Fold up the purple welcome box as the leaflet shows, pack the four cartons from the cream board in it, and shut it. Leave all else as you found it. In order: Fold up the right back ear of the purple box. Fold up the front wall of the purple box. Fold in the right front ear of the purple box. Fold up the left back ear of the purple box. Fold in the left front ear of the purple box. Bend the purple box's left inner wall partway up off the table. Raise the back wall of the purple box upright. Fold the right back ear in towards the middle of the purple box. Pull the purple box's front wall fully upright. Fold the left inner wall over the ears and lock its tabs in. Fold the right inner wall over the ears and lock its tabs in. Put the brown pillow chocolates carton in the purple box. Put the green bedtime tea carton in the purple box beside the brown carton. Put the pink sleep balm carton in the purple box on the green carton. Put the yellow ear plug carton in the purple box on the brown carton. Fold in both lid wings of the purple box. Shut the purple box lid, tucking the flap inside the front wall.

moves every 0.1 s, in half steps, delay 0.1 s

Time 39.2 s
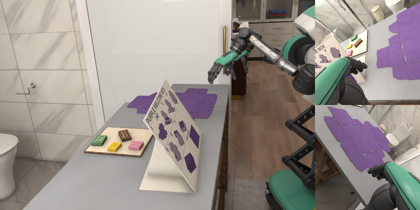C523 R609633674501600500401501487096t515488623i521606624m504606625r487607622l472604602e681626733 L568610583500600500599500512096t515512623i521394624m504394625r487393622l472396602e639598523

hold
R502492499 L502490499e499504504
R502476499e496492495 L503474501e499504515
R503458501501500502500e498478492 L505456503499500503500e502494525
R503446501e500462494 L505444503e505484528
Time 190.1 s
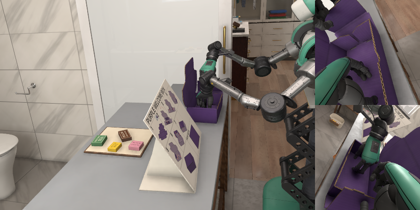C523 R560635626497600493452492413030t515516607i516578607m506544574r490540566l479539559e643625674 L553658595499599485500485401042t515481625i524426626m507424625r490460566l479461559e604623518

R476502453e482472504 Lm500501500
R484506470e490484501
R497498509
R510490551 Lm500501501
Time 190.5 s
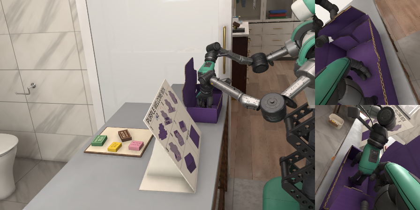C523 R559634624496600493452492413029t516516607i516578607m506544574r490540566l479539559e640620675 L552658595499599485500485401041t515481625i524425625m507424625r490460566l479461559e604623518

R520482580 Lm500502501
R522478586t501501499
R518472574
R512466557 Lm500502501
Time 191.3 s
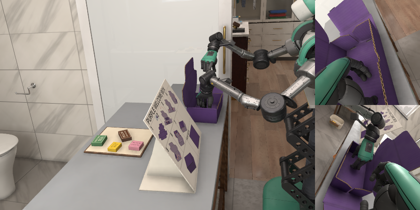C523 R565625642496600492452491413029t516517607i516578607m506544574r490540566l479539559e646618686 L553658595499599485500485401041t515481625i524426625m507426625r490460566l479461559e604623518

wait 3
R494502500 Li501482502
hold
Lm499501500
R494504500
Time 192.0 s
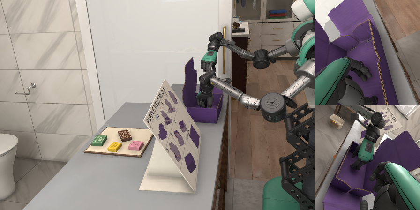C523 R565625642496600492452491413029t516517607i516578607m506544574r490540566l479539559e646618686 L553658595499599485500485401040t515481625i523426626m506427626r490460566l479461559e604623518

hold
Rt500500501i500500501 Lm500499500
Rt501497506i500505508m500500508 Li502482500m501499500
Rt501489514i502515516m499510530
Rt499479516i504525515m499538547 Li502481500
Rt495476509i504522507m500559540
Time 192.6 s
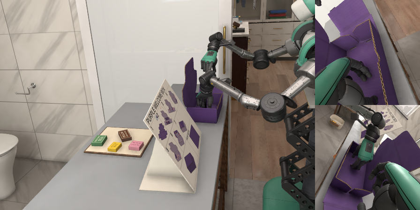C523 R565625642496600492452491413066t517501623i519600625m505564615r490540566l479539559e646618686 L553658595499599485500485401040t515481625i524426625m506426625r490460566l479461559e604623518

Rt500483503i506510501m501545521
Rt500492500i504502500m501527503
Rt501497499m501512499
hold
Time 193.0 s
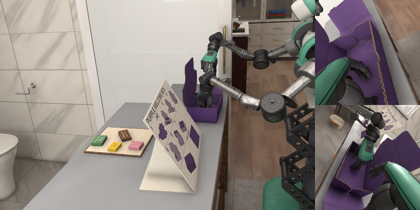C523 R565625642496600492452491413096t516488623i523605625m506604625r490540566l479539559e646618686 L553658595499599485500485401040t515481625i524426625m507426625r490460566l479461559e604623518

R497504511496498501500t499505501i501495501m500494500 L500538494
R510504537489494504500t500511502i500489501m500487500 L500536494
R520504563484490507500t500515501i500486500 L500532494
R524504574482488508500t500511501i500489500m500488500 Lm499499500
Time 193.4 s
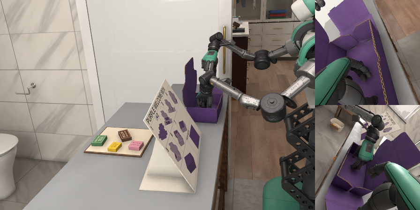C523 R568625649493599485456484412082t515497624i523594626m506594625r490540566l479539559e651620689 L552658595500599485500485401041t515481625i524425625m507426625r490460566l479461559e604623518

R524504572479488507500i500489500m500488500
R525504570479488507500i500487500m500488500 Li501483501
R524508568479490507500t500501498i500489500m500488500 Lm501500500
R521518565481490506500t500506499i500494500m500495500 Li501484501m501501500
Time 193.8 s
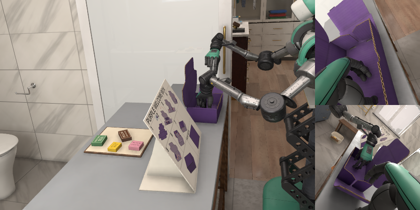C523 R574625663489595470465468412060t515504625i523579625m506580625r490540566l479539559e658623693 L552658595499599484500484401042t515481625i524424625m506425625r490460566l479461559e604623518

R517532553485490505500t500509499i500495500m500495500
R509546533490492503500t500510500
R501558515494496502500t500501500i500499500m500499500
R496562499t500509499i500494499m500494499r500501499l500500499
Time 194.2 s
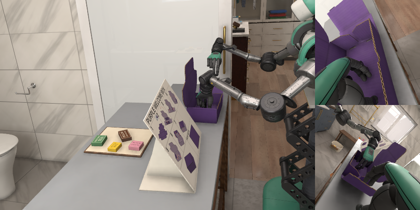C523 R577633670487591461471459413047t515514625i523575625m506575625r490540566l479539559e662626694 L552658595499599484500484401041t515481625i524425625m507426625r490460566l479461559e604623518

R494562494t500503500i500499500m500499500r500501500l500500501 Li501485502
R493562492t500505500l500500501
R494554494t500506500i500499500m500499500l501500500
R493530498t500502500i500501500m500501500l501500500
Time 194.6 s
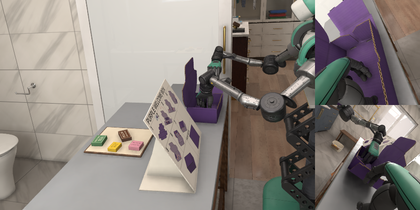C523 R577646668487591461471459414037t515520624i523572625m506573625r490541566l479539560e664630692 L553657595499599484500484401041t515481625i524425627m507426625r490460566l479461559e604623518

R494510500r500499500 Li502485500
hold
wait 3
R496502501
R498502501
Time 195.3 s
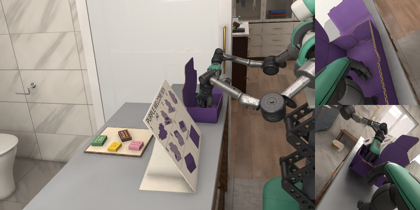C523 R577646668487591461471459413039t515520624i523574625m506574625r490540566l479539560e664630692 L552658595499599484500484401041t515481625i524425626m507426625r490460566l479461559e604623518

Li501486500
hold
hold
R488498483498500501500
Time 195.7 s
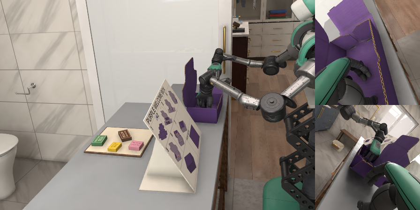C523 R577646668487591461471459414039t515520624i523574625m506574625r490540566l479539560e665631692 L552658595499599484500484401041t515481625i524425625m507426625r490460566l479461559e604623518

R481494462496500501500
R480494452496500499500 Lm500499500
R480494452494500500500
R481492454492500502500 Li501487502
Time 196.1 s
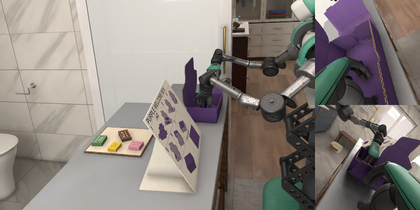C523 R574644658486590458471455415039t515520624i523574625m506574625r490540566l479539560e662632688 L552658595499599484500484401041t515481625i524425625m507426625r490460566l479461559e604623518

R481490456490500503500
R481488456489500504500 Lm499499501
R481490456485500505500e493508484
R479494456483502506500
